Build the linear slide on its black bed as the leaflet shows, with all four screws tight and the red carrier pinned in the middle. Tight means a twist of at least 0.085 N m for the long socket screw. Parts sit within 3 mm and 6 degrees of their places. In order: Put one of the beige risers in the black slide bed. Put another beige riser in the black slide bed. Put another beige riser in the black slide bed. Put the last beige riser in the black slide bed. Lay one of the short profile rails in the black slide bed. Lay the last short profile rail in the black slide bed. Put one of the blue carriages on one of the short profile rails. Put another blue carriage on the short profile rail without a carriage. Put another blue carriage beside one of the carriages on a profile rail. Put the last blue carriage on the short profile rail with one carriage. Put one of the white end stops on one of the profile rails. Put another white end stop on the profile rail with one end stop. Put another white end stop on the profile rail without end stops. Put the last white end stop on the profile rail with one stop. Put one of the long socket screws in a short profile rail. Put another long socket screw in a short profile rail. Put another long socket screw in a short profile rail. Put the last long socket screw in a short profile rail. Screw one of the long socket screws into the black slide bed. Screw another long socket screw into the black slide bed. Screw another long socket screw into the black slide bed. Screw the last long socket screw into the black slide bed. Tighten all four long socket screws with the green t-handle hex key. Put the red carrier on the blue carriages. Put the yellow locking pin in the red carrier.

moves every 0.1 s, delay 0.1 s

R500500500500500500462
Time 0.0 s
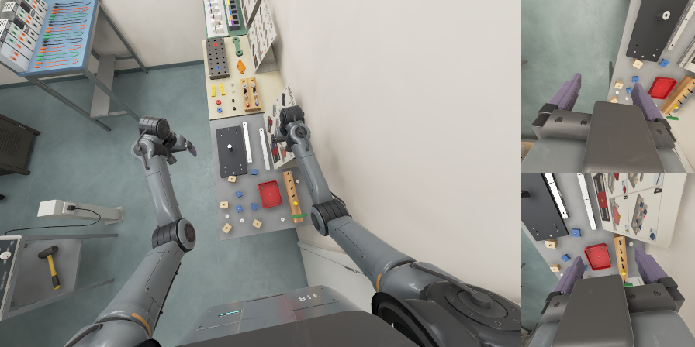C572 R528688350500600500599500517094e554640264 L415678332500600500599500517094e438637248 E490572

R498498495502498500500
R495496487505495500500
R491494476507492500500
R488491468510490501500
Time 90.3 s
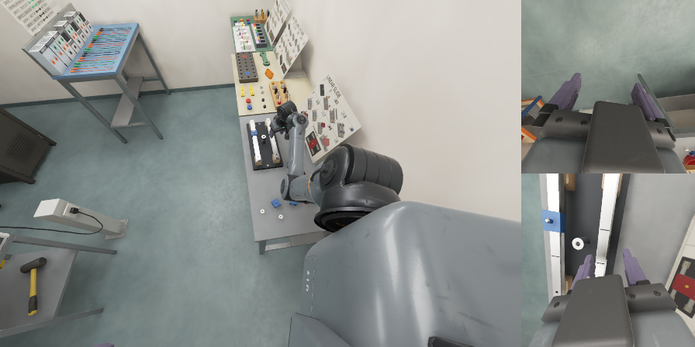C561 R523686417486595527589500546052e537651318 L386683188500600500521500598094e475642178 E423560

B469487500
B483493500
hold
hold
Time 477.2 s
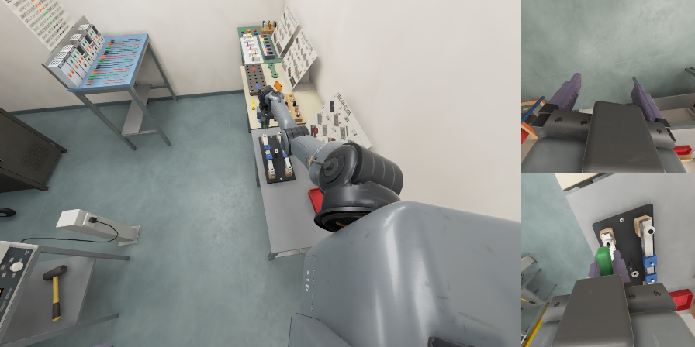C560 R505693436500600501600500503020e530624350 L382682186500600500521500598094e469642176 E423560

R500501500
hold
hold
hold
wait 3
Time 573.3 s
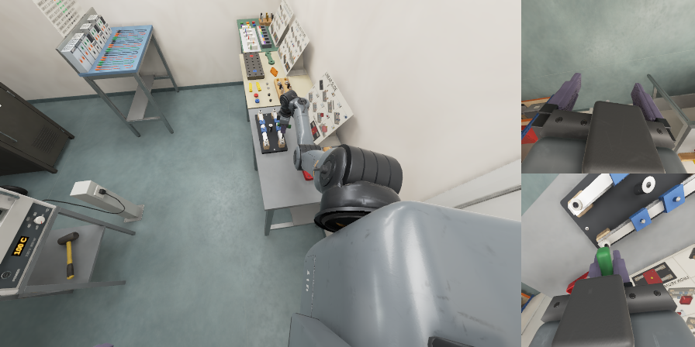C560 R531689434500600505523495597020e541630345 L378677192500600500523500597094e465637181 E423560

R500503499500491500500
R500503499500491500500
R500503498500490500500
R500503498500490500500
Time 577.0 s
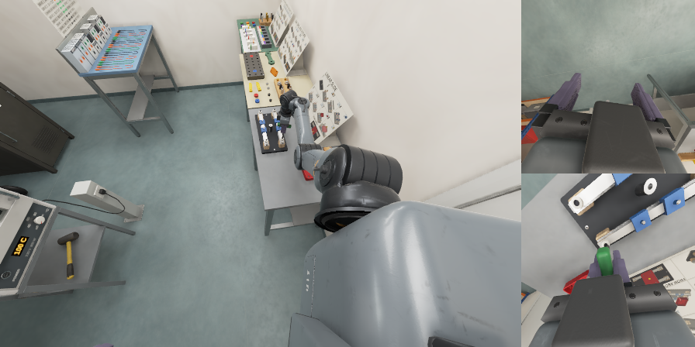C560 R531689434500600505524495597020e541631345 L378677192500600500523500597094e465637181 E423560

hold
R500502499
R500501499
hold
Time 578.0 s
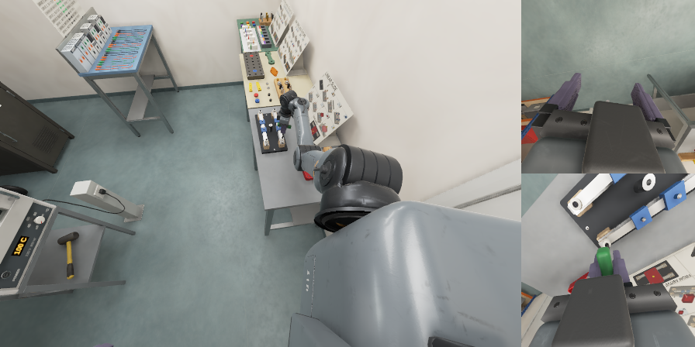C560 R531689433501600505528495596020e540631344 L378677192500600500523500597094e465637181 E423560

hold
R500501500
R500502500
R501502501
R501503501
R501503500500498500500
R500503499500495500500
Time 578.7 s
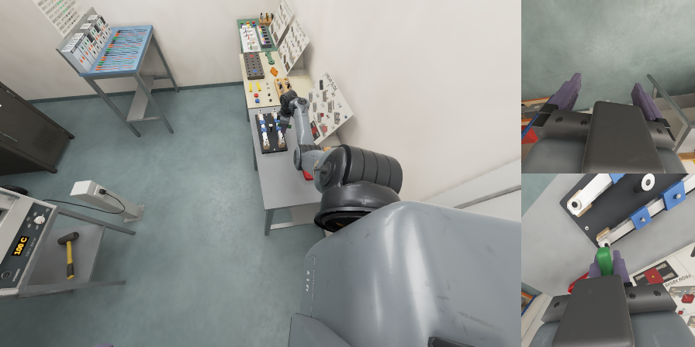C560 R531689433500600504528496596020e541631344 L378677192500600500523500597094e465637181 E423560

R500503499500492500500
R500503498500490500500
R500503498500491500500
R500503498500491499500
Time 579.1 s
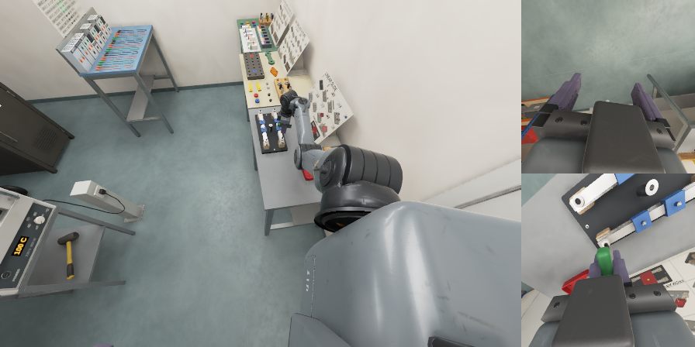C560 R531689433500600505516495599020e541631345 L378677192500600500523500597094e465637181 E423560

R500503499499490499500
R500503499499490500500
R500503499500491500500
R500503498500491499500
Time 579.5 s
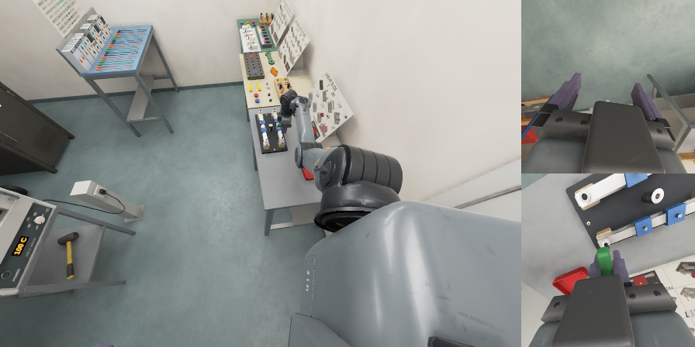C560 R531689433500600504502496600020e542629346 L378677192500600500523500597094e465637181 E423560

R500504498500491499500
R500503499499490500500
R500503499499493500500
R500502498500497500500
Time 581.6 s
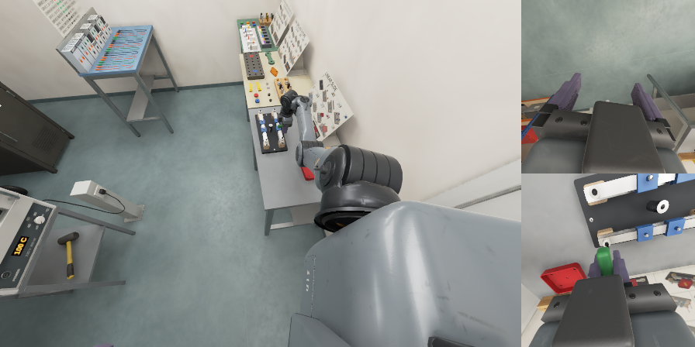C560 R532689433500600504490496599020e542629347 L378677192500600500523500597094e465637181 E423560

R500503498500509500500
R500503498500509500500
R499503498500509500500
R499503498500510500500
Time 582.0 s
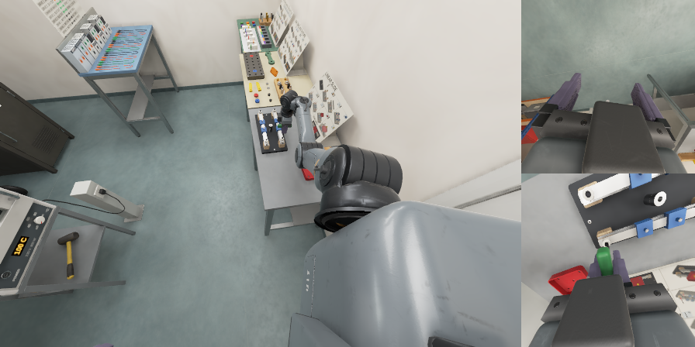C560 R532689433500600505501495600020e542630345 L378677192500600500523500597094e465637181 E423560

R500503498500509501500
R500503499499509501500
R500504499499509501500
R499503499500509500500
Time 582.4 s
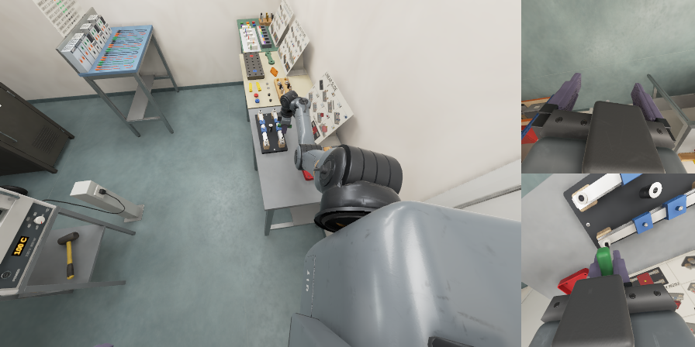C560 R532689433500600504517496598020e541631345 L378677192500600500523500597094e465637181 E423560

R499503498500510500500
R500500500499497500500
hold
R500500500500497500500
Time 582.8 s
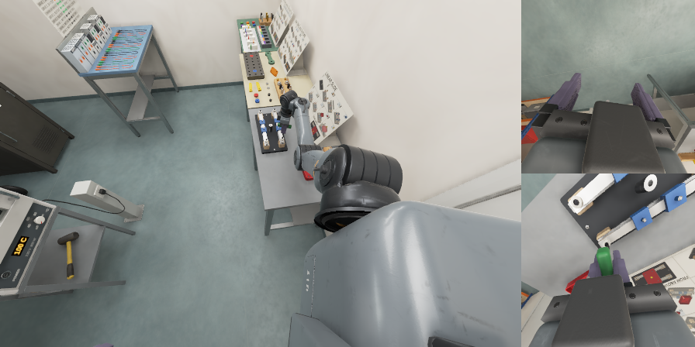C560 R532689433500600504522496598020e541631345 L378677192500600500523500597094e465637181 E423560

hold
hold
R500501500
hold
hold
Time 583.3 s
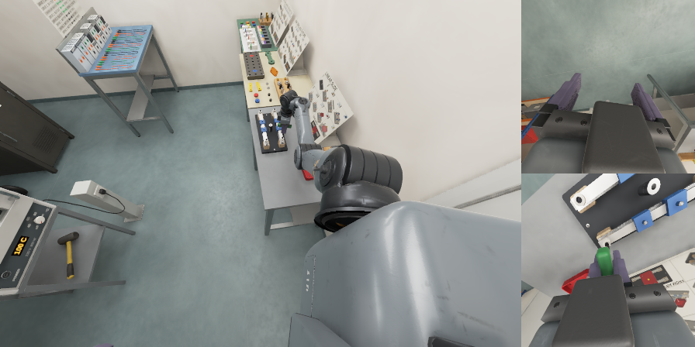C560 R532689433500600504519496598020e541630345 L378677192500600500523500597094e465637181 E423560

hold
R500500500500501500500
R501500500500504501500
R501500500500505501500
R500501500500505500500
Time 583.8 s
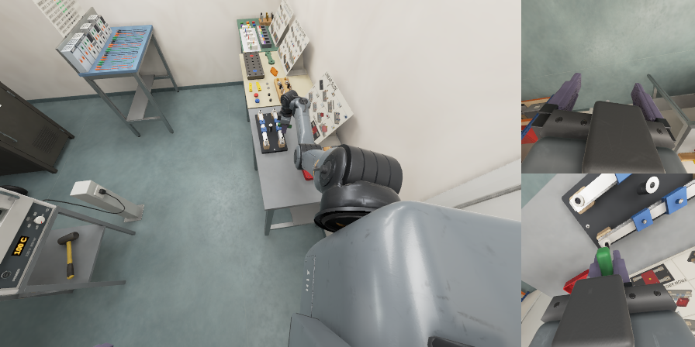C560 R532689433499600504523496597020e541631345 L378677192500600500523500597094e465637181 E423560

R500500500500506500500
R500500500500506500500
R500500500500506500500
R500501500500505500500
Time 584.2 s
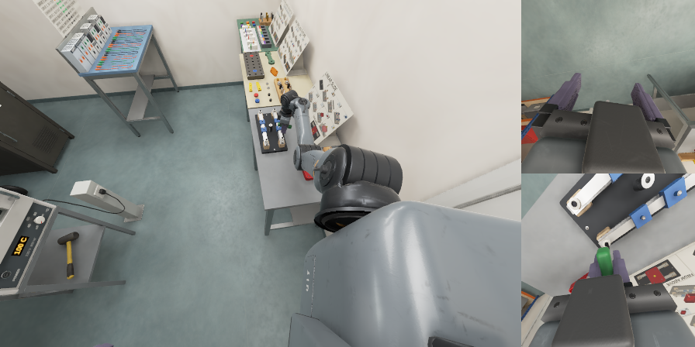C560 R532689433500600504531496595020e541631344 L378677192500600500523500597094e465637181 E423560

R500501500500505500500
R499500500500506500500
R499500500500506500500
R500500500500506500500
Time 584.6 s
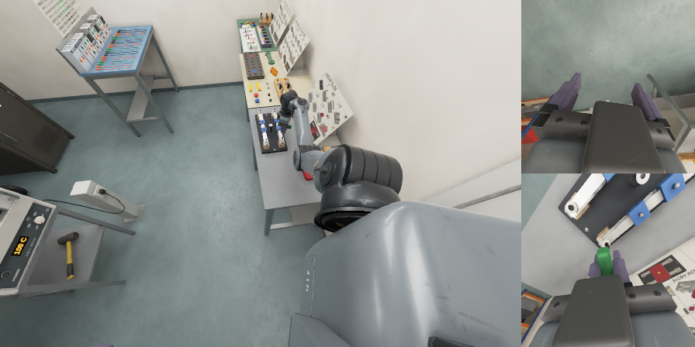C560 R532689433500600504539496592020e540631344 L378677192500600500523500597094e465637181 E423560

R501501499501505501500
R501501499501505501500
R500501499500506500500
R500501500499506500500
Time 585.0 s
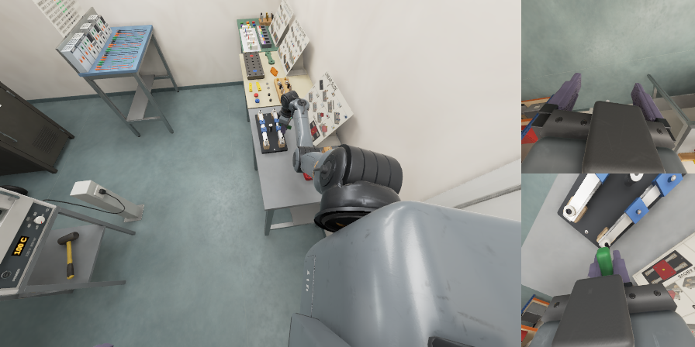C560 R532689433500600505548496588020e540632343 L378677192500600500523500597094e465637181 E423560

R500501500499506500500
R500500500500505500500
R500500500500505500500
R500501500500506500500
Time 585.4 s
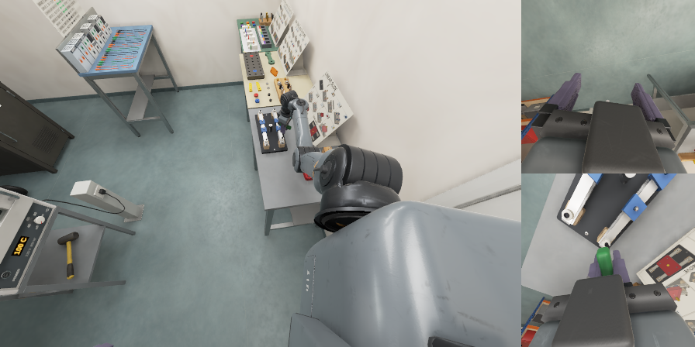C560 R532689433500600504554496584020e540632343 L378677192500600500523500597094e465637181 E423560

R500500500500506500500
R500500500500505500500
R500500500500505500500
R499500500500506500500
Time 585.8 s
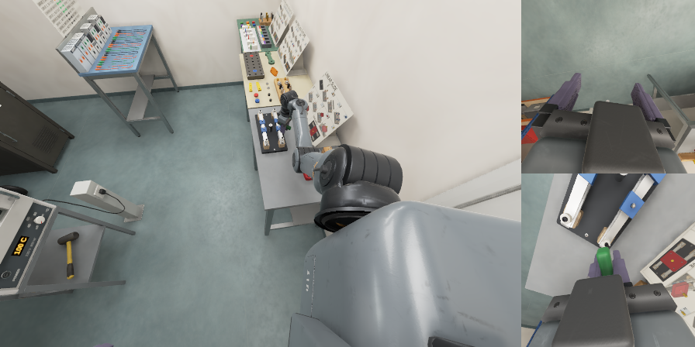C560 R532689433501600504562496578020e539632343 L378677192500600500523500597094e465637181 E423560

R500500500500506501500
R500500500500505501500
R500501500500505500500
R500501500500506500500
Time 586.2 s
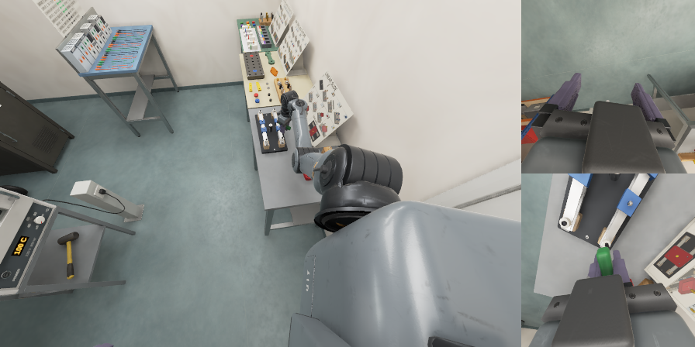C560 R532689433500600504569497573020e539633342 L378677192500600500523500597094e465637181 E423560

R500501500500506500500
R500500499501506500500
R500501499501506500500
R500501500500505500500
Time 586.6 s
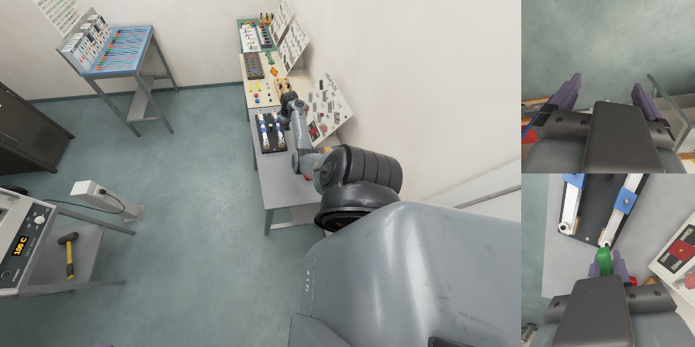C560 R532689433501600505575496566020e539633342 L378677192500600500523500597094e465637181 E423560

R500501500500505500500
R500500500500506501500
R500500499500506501500
R500501500500505500500
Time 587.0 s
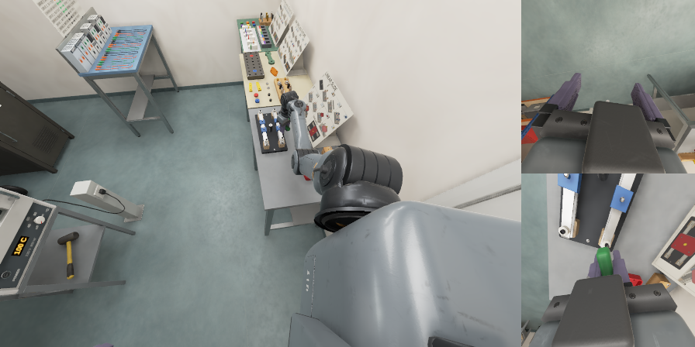C560 R532689433500600505581497559020e539634341 L378677192500600500523500597094e465637181 E423560

R500501500500505500500
R500500500500506500500
R500500500500506500500
R500500500500505500500
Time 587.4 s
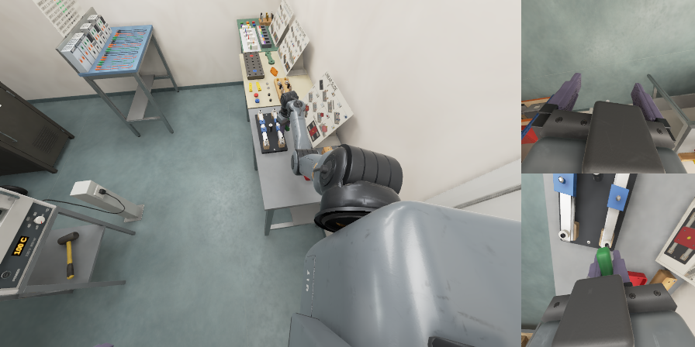C560 R532689433501600505585497553020e538634341 L378677192500600500523500597094e465637181 E423560

R500500500500505500500
R500500500500506500500
R500501500500506500500
R500501500500506500500
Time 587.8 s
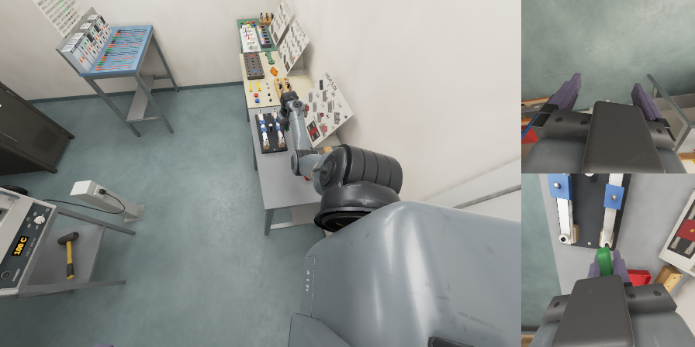C560 R532689433501600504590497544020e538634341 L378677192500600500523500597094e465637181 E423560

R501501500500505501500
R500501499500505501500
R500500499500506500500
R500500499500506500500
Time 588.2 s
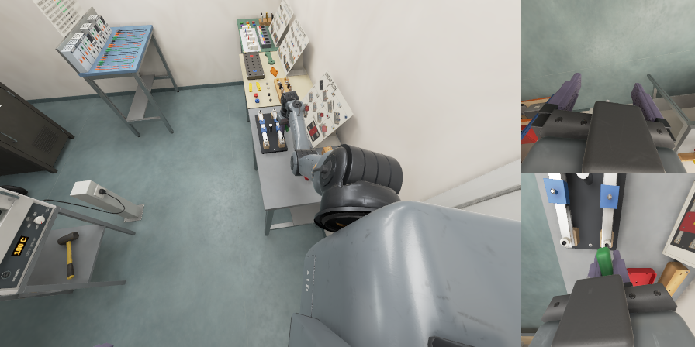C560 R532689433501600505593498537020e538634341 L378677192500600500523500597094e465637181 E423560

R500501500500506500500
R500501500500505500500
R500500500500505500500
R500500500500506500500
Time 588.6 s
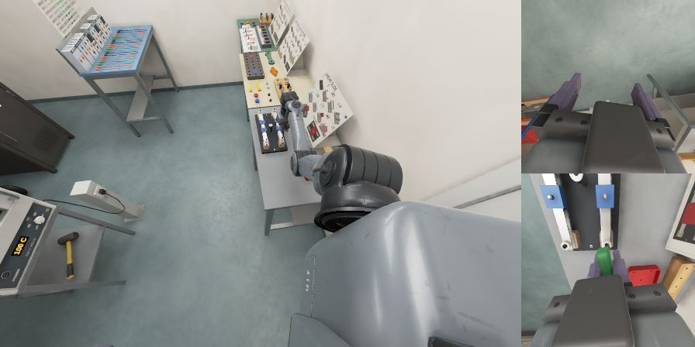C560 R532689433501600504596498529020e538634340 L378677192500600500523500597094e465637181 E423560

R500500500500506500500
R500500500500505501500
R500500500500505501500
R500501500500506500500
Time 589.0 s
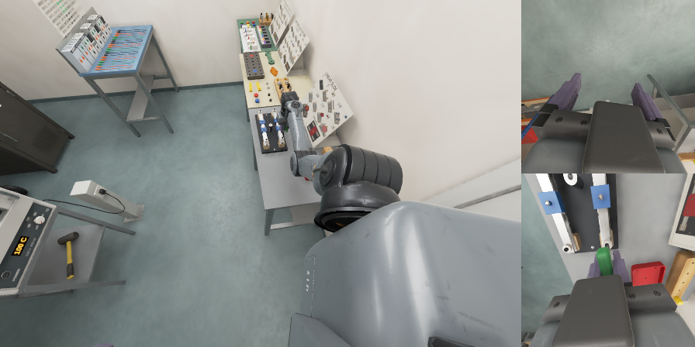C560 R532689433501600504598499520020e538634340 L378677192500600500523500597094e465637181 E423560

R500501500500506500500
R500501500500506500500
R500500500500505500500
R500501500500505500500
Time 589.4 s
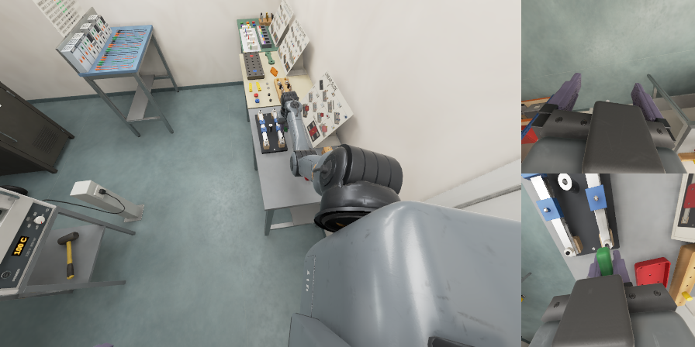C560 R532689433501600504599498511020e537634340 L378677192500600500523500597094e465637181 E423560

R499500500500506500500
R499500500500506500500
R500500500500506501500
R501501500500505501500
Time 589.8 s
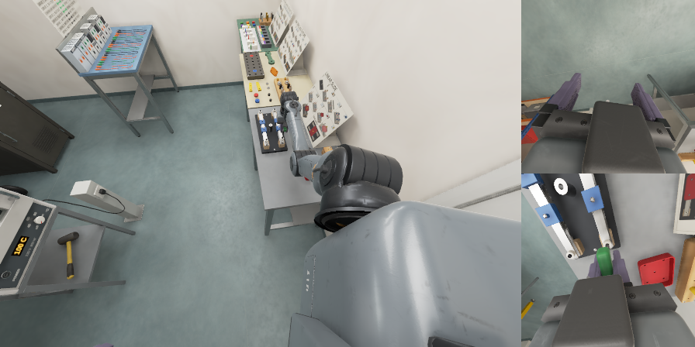C560 R532689433501600504600499502020e537634340 L378677192500600500523500597094e465637181 E423560

R500501500500505500500
R500501500500506500500
R500500499500506500500
R500500499500505500500
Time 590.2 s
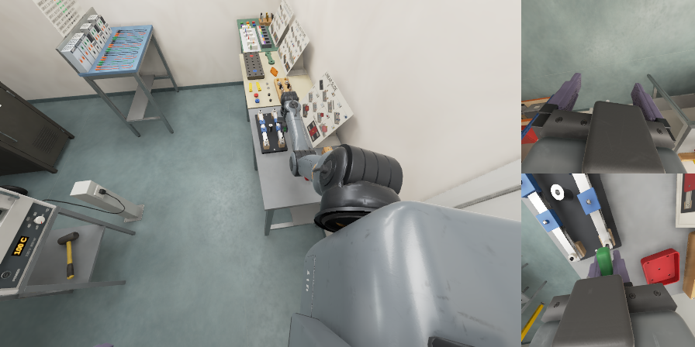C560 R532689433501600504600499493020e537634340 L378677192500600500523500597094e465637181 E423560

R500501500500505500500
R500501500500506500500
R500500500500506500500
R500500500500505500500
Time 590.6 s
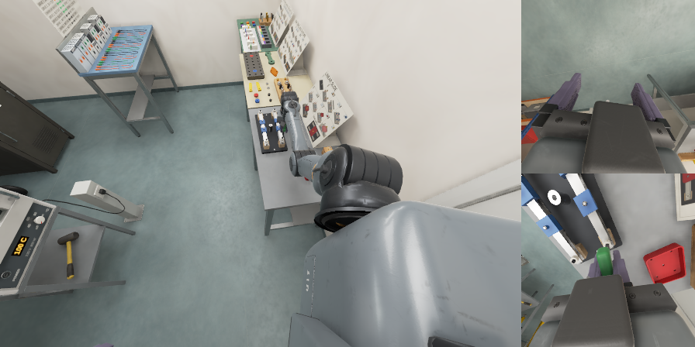C560 R532689433501600504599499486020e537634340 L378677192500600500523500597094e465637181 E423560

R500500500500505500500
R500500500500506500500
R500501500500506501500
R500501500500506501500
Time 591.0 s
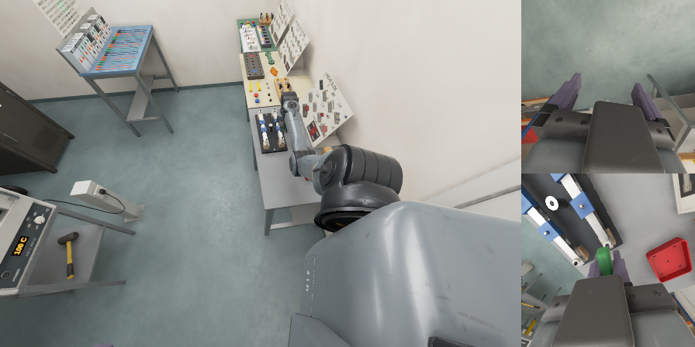C560 R532689433501600504597500476020e537634340 L378677192500600500523500597094e465637181 E423560

R500501500500504500500
hold
hold
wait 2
R500502500
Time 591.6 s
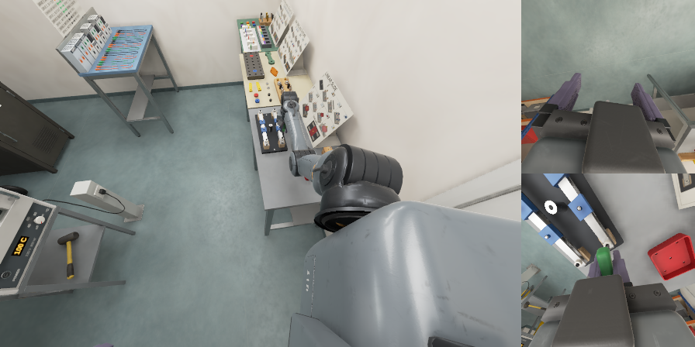C560 R532689433501600503596500473020e537634341 L378677192500600500523500597094e465637181 E423560

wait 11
R500503500
hold
R500502499501502500500
R500502499501508500500
R500502499500514501500
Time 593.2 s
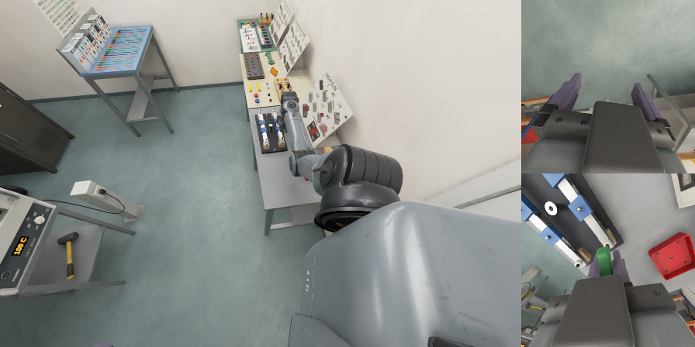C560 R532689433501600504595500470020e537634340 L378677192500600500523500597094e465637181 E423560

R500503499500517501500
R500503499500518501500
R499503499500518500500
R499503499500518500500
